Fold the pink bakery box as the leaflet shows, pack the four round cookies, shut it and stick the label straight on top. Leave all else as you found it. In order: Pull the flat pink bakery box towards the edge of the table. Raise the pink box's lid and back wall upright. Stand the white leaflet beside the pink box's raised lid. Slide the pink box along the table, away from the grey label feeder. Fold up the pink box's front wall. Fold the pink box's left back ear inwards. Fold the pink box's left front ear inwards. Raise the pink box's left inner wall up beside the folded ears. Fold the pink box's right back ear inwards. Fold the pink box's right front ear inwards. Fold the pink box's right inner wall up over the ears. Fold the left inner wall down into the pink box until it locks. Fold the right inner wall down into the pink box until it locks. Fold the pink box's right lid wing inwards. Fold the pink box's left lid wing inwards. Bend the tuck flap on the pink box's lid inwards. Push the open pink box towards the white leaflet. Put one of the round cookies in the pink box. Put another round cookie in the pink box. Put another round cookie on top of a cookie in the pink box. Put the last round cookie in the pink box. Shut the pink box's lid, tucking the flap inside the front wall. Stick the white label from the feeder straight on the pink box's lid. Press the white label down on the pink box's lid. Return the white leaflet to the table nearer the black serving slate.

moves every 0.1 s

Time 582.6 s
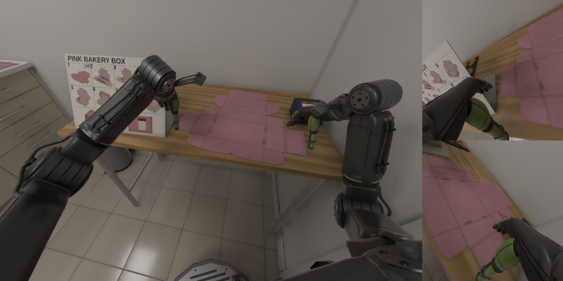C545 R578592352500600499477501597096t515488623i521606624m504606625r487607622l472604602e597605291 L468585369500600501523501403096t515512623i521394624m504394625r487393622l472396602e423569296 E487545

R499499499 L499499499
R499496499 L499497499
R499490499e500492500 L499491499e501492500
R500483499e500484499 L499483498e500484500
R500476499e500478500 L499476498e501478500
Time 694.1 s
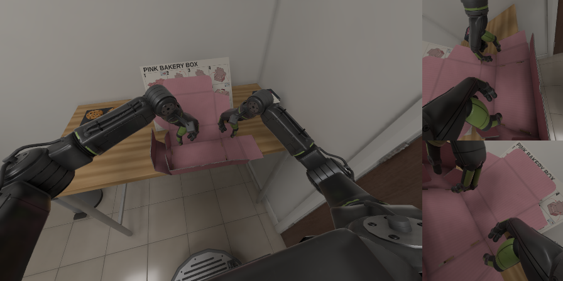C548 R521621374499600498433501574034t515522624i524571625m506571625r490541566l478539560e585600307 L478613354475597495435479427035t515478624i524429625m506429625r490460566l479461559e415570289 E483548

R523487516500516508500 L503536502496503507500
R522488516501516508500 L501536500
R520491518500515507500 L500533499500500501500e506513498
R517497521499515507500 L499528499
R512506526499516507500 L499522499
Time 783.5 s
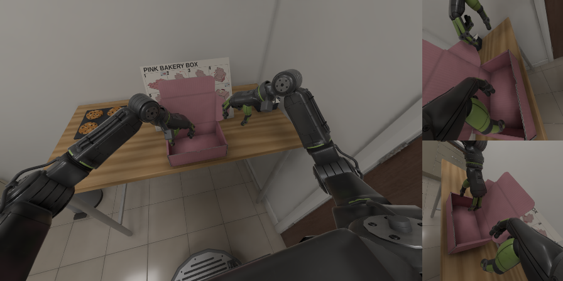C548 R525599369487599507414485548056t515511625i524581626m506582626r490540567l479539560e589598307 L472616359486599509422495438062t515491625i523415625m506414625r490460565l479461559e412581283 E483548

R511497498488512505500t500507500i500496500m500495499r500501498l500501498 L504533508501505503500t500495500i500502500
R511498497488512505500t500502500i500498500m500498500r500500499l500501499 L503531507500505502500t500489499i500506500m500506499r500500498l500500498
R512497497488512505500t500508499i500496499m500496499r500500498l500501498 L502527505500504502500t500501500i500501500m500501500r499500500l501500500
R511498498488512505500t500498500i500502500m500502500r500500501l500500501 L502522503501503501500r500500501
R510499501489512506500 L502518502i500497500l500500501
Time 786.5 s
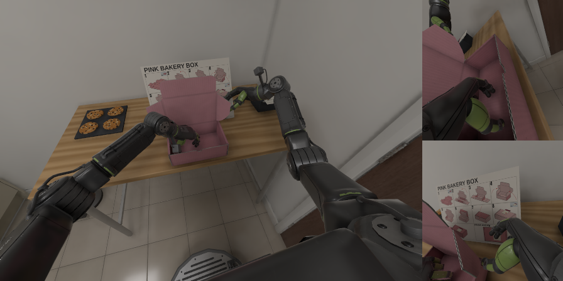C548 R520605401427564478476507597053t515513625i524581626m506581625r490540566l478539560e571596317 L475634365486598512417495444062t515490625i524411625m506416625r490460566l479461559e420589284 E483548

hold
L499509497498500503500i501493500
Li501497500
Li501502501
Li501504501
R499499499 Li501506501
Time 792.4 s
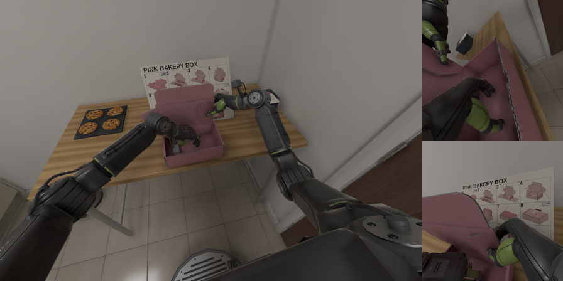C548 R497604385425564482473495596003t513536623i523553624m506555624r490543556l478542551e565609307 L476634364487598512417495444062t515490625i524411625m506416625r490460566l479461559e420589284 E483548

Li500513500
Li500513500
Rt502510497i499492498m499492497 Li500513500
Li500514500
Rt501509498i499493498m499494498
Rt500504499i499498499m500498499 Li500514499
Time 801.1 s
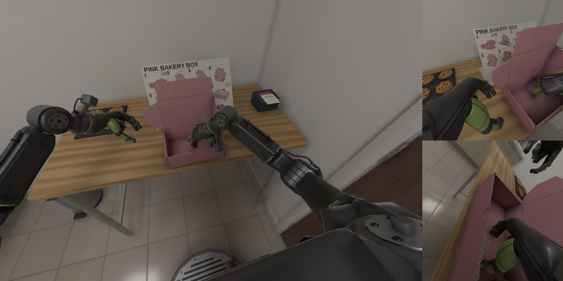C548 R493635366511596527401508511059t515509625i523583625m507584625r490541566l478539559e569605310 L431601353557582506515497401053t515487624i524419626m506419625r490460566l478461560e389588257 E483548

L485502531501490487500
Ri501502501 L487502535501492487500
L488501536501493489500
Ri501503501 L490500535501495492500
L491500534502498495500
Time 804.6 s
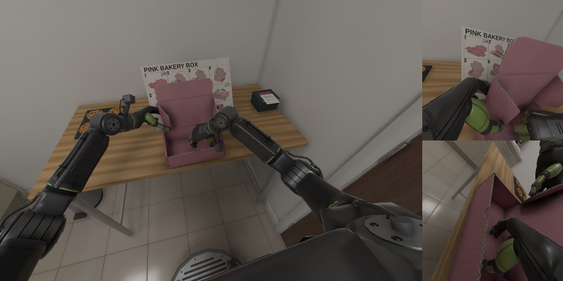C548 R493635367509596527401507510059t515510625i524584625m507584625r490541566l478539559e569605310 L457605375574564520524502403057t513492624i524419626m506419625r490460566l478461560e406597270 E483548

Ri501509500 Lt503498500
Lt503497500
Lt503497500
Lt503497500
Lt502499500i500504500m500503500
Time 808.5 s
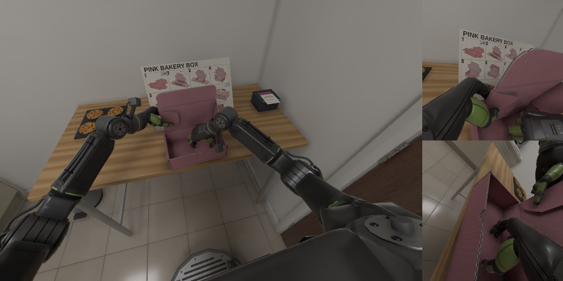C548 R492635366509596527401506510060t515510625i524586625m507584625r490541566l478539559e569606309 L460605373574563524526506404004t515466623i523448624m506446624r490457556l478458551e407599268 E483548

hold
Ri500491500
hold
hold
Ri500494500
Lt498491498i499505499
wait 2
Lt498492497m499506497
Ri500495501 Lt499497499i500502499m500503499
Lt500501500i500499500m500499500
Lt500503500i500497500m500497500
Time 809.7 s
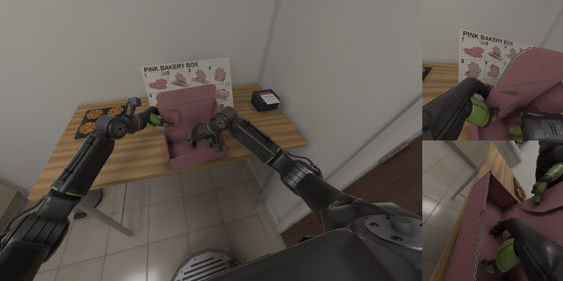C548 R492635366509596527401506510059t515510625i524583626m507584625r490541566l478539559e569606310 L460604373574563524526506404007t514467623i524446625m506445624r490457556l478458551e407599268 E483548

Lt500505500i500495500m500495500
Lt501515500i500485500m500484500r500500503l500501503
Ri500496500 Lt501528500i501469499m500471499r500501504
Lt502529499i500469498m500472499r500502507l501502506
Lt502524498i499481498m500486500
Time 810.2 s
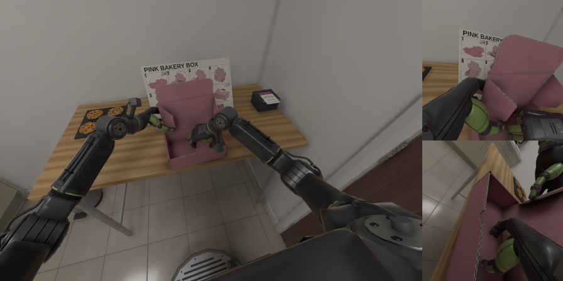C548 R492635367509596527401506510059t515510625i524583626m507584625r490541566l478539559e569606310 L460605373574563524526506404069t515497623i524413624m506414624r490459562l479460555e407600269 E483548

Ri500496500 Lt503514498i499498500m500498501r500500503l500500503
Lt500497501i500504501r500500502l500500502
Lt499490502i500504502m500502501r500500502l500500502
Ri500497500 Lt499488502i500502501
Lt499490501
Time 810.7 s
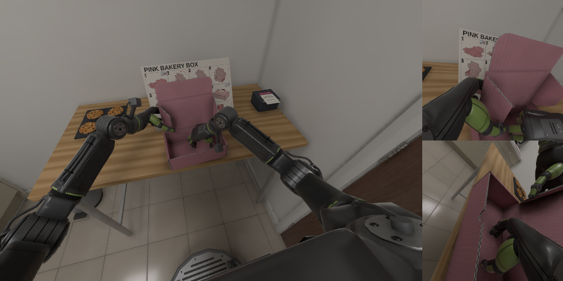C548 R492635367509596527401506510059t515510625i523583625m507584625r490541566l478539559e569606310 L460605373574563524526506404066t515496624i523415626m506416625r490459565l478461559e407600269 E483548

Lt499493500r500501501
Lt499494500
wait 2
Ri501497500
Lt500498500
hold
Lt500499501
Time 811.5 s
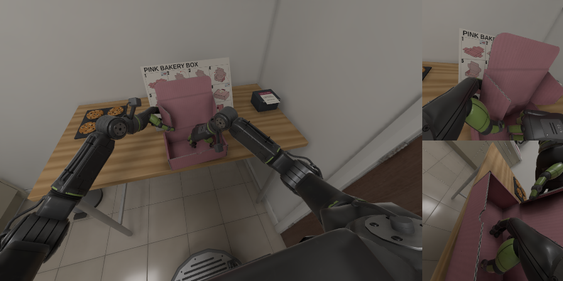C548 R492635367509596527401506510059t515510625i524584625m507584625r490541566l478539559e569605310 L460605373574563524526506404061t515492625i523416626m506416625r490460566l478461559e407600269 E483548

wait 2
Lt500499500
L497498500
L492497501t500500499
L489496502
L489496501
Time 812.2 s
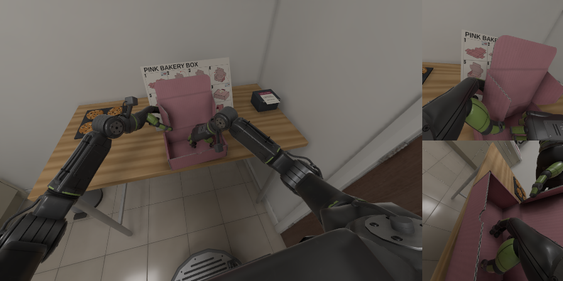C548 R492635367509596527401506510059t515510625i524584625m507584625r490541566l478539559e569605310 L457604374574563524526506404064t515494624i523416626m506416625r490460566l478461559e406599269 E483548

L489496501
L488497502
L487496502
L485495501t500496500
L482493500t500495501
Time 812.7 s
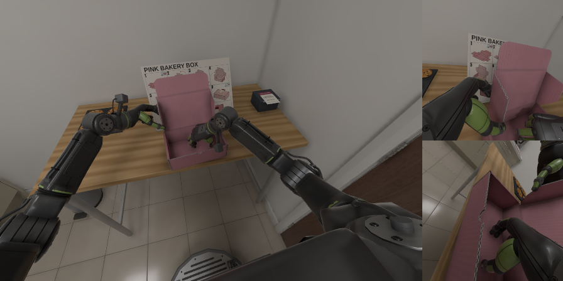C548 R492635367509596527401506510059t515510625i524584625m507584625r490541566l478539559e569605310 L450602374574564524526506404066t515496624i523416626m506416625r490460566l478461559e404597268 E483548

L479491499t500494501
L477486497500500502500
Ri500497501 L478481494500499504500t501494500
L482473492501498507500t501495500e484482498
L488467491501498510500
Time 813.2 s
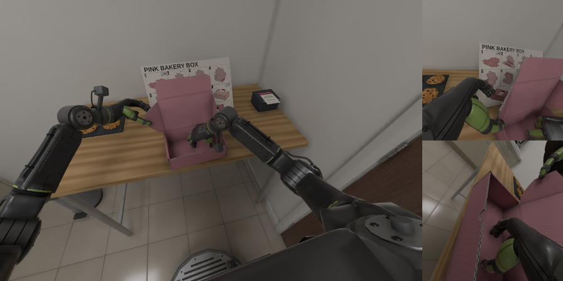C548 R492635367509596527401506510059t515510625i523583626m507584625r490541566l478539559e569606310 L439594372569568525527508404060t515491625i523416626m506416625r490460566l478461559e397591266 E483548

L494460491500498514500
Ri501497500 L499457491500498516500t501500500
L501469494501498511500t500501500
L501488497
Ri501497500 L501499499500500501500
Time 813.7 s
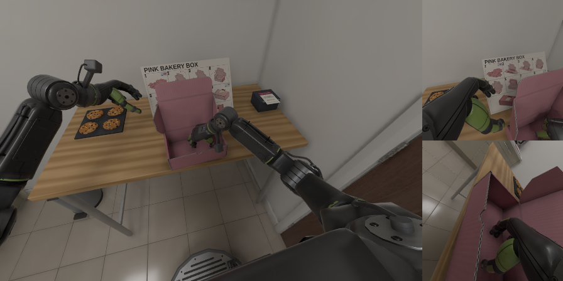C548 R492635367509596527401506510059t515510625i523584626m507584625r490541566l478539559e569606310 L436579368554579528529514405060t515490625i523416626m506416625r490460566l478461559e393581268 E483548

hold
hold
hold
L511487502501500507500t500496500i500505500m500505500
L520474504503500515500
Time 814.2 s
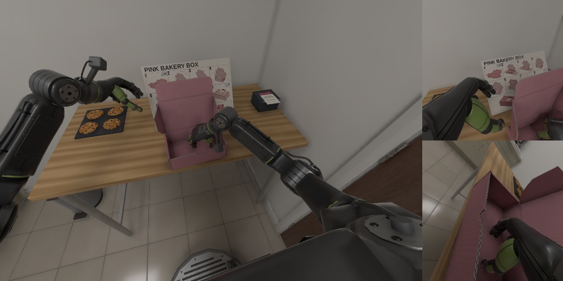C548 R492635367509596527401506510059t515510625i523583625m507584625r490541566l478539559e570606310 L439575369548583529527518405056t515489625i523418626m506418626r490460566l478461559e394580270 E483548

L524468506504500518500t500496500i500505500m500505500
Ri501498501 L524471505504499517500t500496500i500505500m500505500
L526473504504499517500t500496500
L529476503504500517500t500496500m500502500
Ri501498500 L533480502505500517500t500496499i500503499m500502499
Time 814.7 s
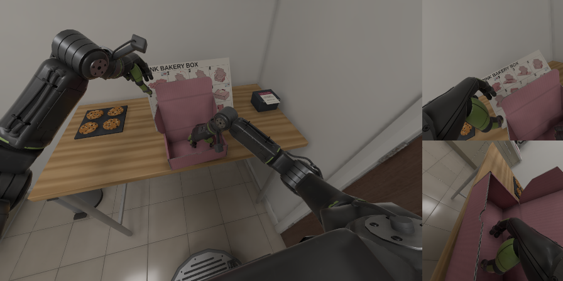C548 R492635367509596527401506510059t515510625i524584626m507584625r490541566l478539559e569606310 L452561372518591536520533408044t515483625i523424626m506424625r490460566l478461559e402567282 E483548

L537484500505500517500t499500500i500501500m500501500
L541486499505501517500t499500500m500499500e526479519
L539488499504501516500i500499500m500499500e527480517
L524493499502500510500t500499500e519487511
L508498499
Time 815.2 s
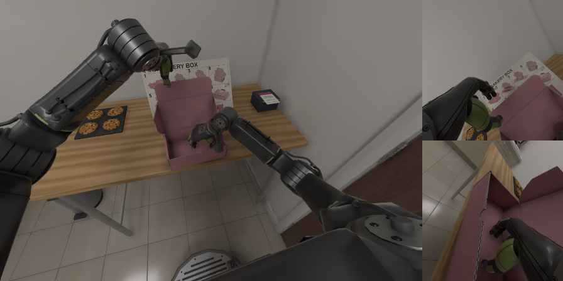C548 R492635367509596527401506510060t515510625i524585625m507584625r490541566l478539559e569605309 L468556372495591542510542410043t515482624i523425625m506424625r490460566l478461559e414557291 E483548

hold
Ri501496500
hold
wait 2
L501500499
hold
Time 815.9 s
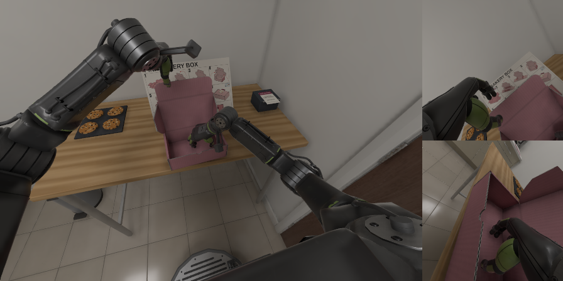C548 R492635367509596527401506510060t515510625i524584625m507584625r490541566l478539559e569605309 L468556372496591542510542410043t515482624i523425625m506424625r490460566l478461559e414557291 E483548

hold
hold
L499503503t500495500i500504500m500504500
L498507506
L497510507t500495500i500504500m500504500
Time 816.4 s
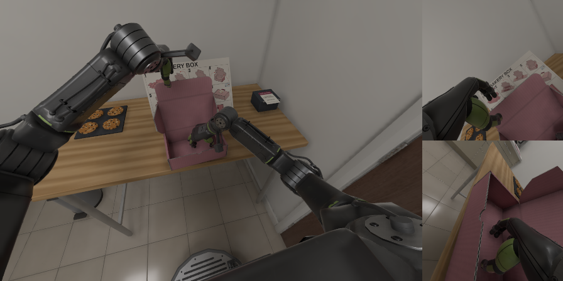C548 R492635367509596527401506511060t515510625i524584625m507584625r490541566l478539559e569605309 L467558374496591542510542410036t515478624i523428625m506428625r490460566l478461559e415558291 E483548

L497509507t500496500i500504500m500504500
L497509506t500496500i500504500m500504500
L498509505t500496500i500504500m500504500
L499509503t500495500i500504500m500504500
Ri501496501 L499509502t500495500i500504500m500504500
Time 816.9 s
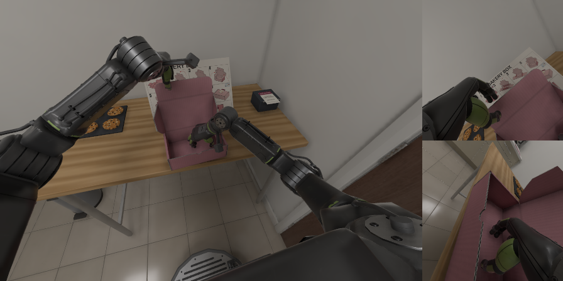C548 R492635367509596527401506510060t515510625i524584625m507584625r490541566l478539559e569605309 L466564377496591542510542410024t515472625i523434625m506433625r490460566l478461559e415561291 E483548

L499509502t500495500i500504500m500504500
L499510501t500496500i500501500m500504500
L500511499t500495500i500498500m500504500
L501509497502500500500t500495500m500504500
Ri500496500 L503509490508500501500t500495500m500505500
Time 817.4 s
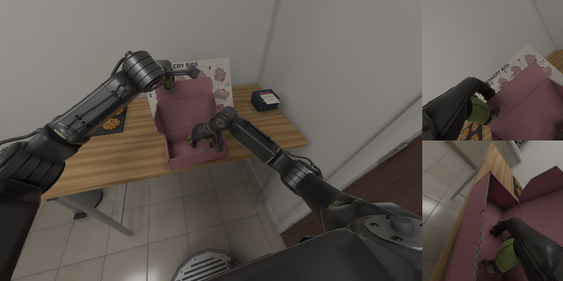C548 R492635367509596527401506510059t515510625i524584626m507584625r490541566l478539559e569605309 L466569377495589544511545411014t515465625i523434625m506439625r490460566l478461559e414565290 E483548

L505509483514500502500t500495500m500505500
L505508482517500502500t500495500m500505500e487520488
L504507485518500502500t500495500m500501500e489519488
L504508488518500502500t500498499m500501499
L504509490517500501500t500495497i500503499m500503498r500500499
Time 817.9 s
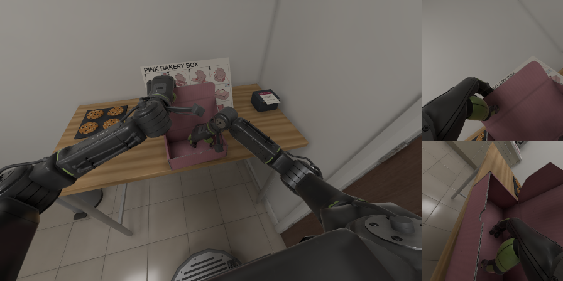C548 R492635367509596527401506510059t515510625i523584626m507584625r490541566l478539559e569606310 L468573370492570571508571430007t515459624i524433625m506442625r490460566l478461559e408576284 E483548

Ri501497500 L503509492517500502500t501488494i499507498m499508496r500500497l500500498
L502509493518500502500t502482492i499511497m499511495l501500497
L502512494517500502500r500500497
Ri501496500 L501514495517500502500i499508498r500500497l501499498e499520488
L500516497517500501500i499506499r500500497l501500498e500519489
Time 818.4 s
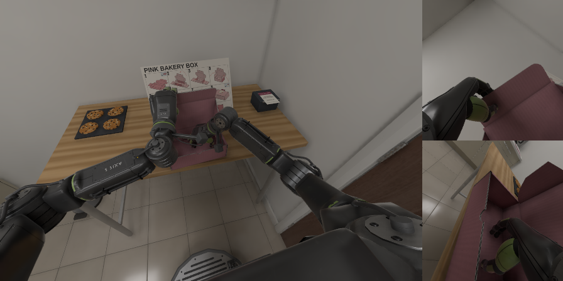C548 R492635367509596527401506511060t515510625i523585625m507584625r490541566l478539559e569606310 L469575367489542590505591458001t515456623i523437624m506444625r490459563l479460556e407588278 E483548

L500518499517501501500r500500497l500500498e503520489
L499520500517501501500t502486494m500511494r500500497l500500498e505519490
Ri501495500 L499520500517501500500t501489495i499506498m499513493l500500498e506517492
L499520501516500500500t501492496i499507498m499515492r500499497l500499498e509515495
Ri501495500 L499520502516500501500l500499498e511513497
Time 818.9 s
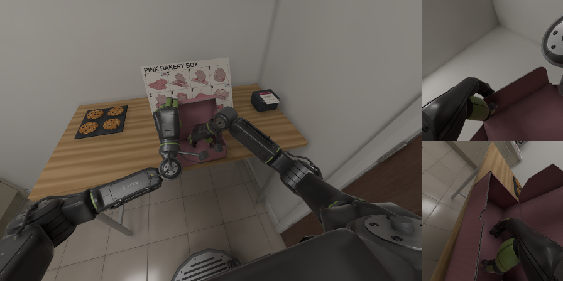C548 R492635367509596527401506511060t515510625i524584625m507584625r490541566l478539559e569606310 L470581366488509599501600491000t516452621i523438624m506440626r490458559l479460553e410596274 E483548

L499521502517501501500t500493497m499517491r500499497e513510500
L499520502516501501500i499506498r500499498l500499499
L499513502509501501500i500504498r500499498l500499499
Ri501495500 L498506502502500500500i500503499m501517491
Lt502490496i500502499
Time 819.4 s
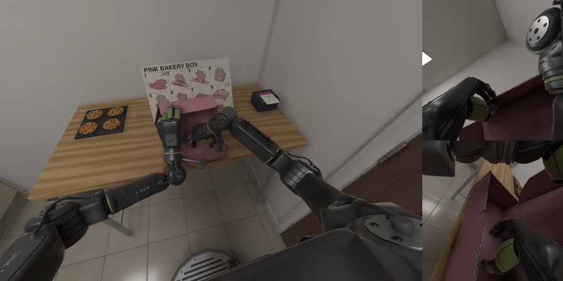C548 R492635367509596527401506511059t515510625i524584625m507584625r490541566l478539559e569606310 L470585366490490599499599510000t515454622i523440624m504441626r490457556l478458551e415600275 E483548

hold
L498503501t501492497m501513494
L498508502498500499500t500497499i500501500m500505498
L498513503496501499500t500501500i500499500m499499500
L498515503494501500500t500503500i500497500m499498500
L497514503493501500500t500505500i500495500m499497499
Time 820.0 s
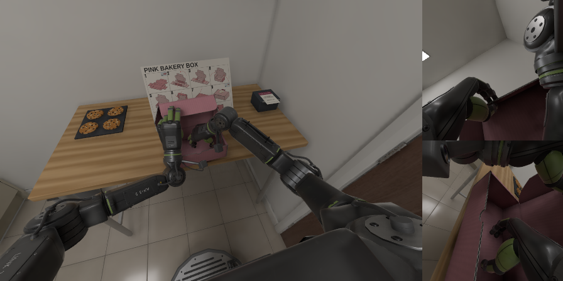C548 R492635367509596527401506511059t515510625i524584625m507584625r490541566l478539559e569606310 L470589366491494599500600506004t515455622i523437624m504435627r490457556l478458551e415601274 E483548

Ri501495501 L497513503492501499500t500523502i500481501m501488498r500502504l500502504
L497513504490500499500t500524502i500478501m501489497r500501503l500501503
L497513504489500499500i500480500m502494496r500502507l501502506
L498511503489500499500t500510500i500490499m502501496r500500504l501500503
L498508503492499500500i500504500m503508497r500500504l500500503
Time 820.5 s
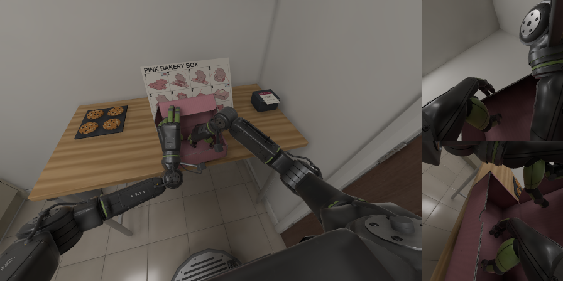C548 R492635367509596527401506511059t515510625i524584626m507584625r490541566l478539559e569606310 L469595367493510599501600491054t514480624i523411625m505411625r490459562l478460556e413601272 E483548

Li500510500m502514498r500500502l500500502
Li500512501m502518499r500500502
Li500513501m501520499
L500506502497500500500i499513500m500521498r500501501l501500501
Ri501496500 L500507503i499514499m499522497r500501501
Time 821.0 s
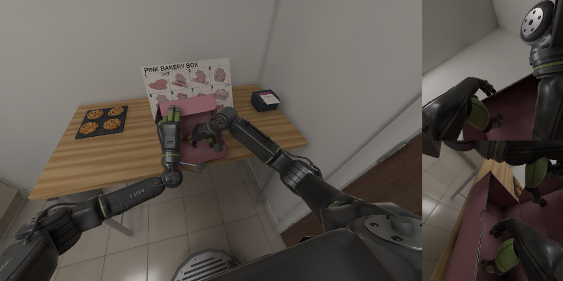C548 R492635367509596527401506511059t515510625i524584626m507584625r490541566l478539559e569606310 L469594367493511599501599489052t514482624i524416626m508414625r490459565l478460558e412601272 E483548

Li499513499m499522497
Li499513499m499523496r500500501l500501501
Lm499524496
Li499512499m499525495
Ri501495499 Lm498525494
